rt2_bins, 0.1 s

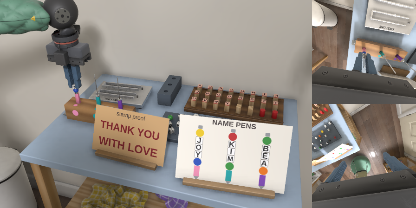R 717 -254 328, 0 0 -100, 0 -100 0, 110. L 711 454 116, 0 0 -100, 22 -98 0, 11. Camera 154 -184 553, 71 46 -54, 52 -85 -3

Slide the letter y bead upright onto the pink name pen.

0 128 128 128 128 128 128 0 128 128 128 128 128 128 195
